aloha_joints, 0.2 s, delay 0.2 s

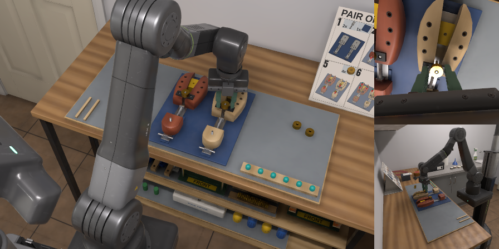R joints 11 37 85 0 58 -24, 534 -163 79, 0 0 -100, 22 -97 0, 31. Torso joints 453. Base. Camera -282 -285 993, 60 18 -78, 28 -96 0
[0.199, 0.644, 1.489, -0.003, 1.009, -0.422, 0.28, 0.453, 0.000, 0.000, 0.000]

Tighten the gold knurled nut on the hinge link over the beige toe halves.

[0.200, 0.644, 1.490, -0.002, 1.010, -0.425, 0.00, 0.453, 0.000, 0.000, 0.000]
